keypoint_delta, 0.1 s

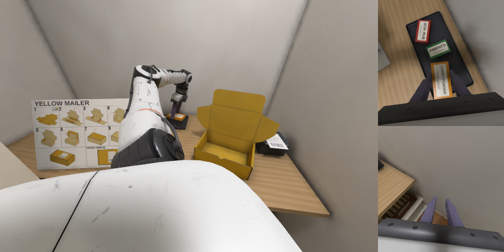R 351 311 -37, 59 78 21, 30 3 -95, 30. L -95 391 739, -28 95 11, 37 0 93, 55. Base. Head 80 33. Camera 1313, 0 54 84, 100 0 0

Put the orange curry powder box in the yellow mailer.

R500500500 L487474477516502490514503512 B500500500
